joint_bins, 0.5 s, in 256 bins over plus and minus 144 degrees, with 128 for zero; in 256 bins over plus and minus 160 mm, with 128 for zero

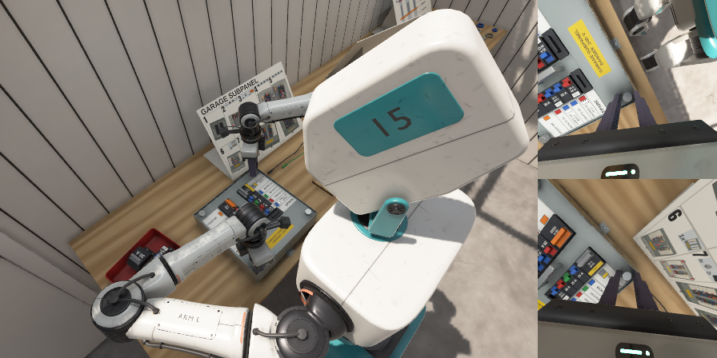R joints 90 22 -96 74 -89 84 -167, 545 -119 88, 0 0 -100, 62 -78 1, 30. L joints 92 39 -99 136 -94 83 167, 288 125 87, 0 0 -100, -94 33 0, 31. Torso joints 351. Base. Camera 18 335 946, 42 -43 -80, -72 -69 -1

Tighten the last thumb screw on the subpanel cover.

128 128 128 128 128 128 128 32 128 128 128 128 128 128 128 31 128 128 128 128
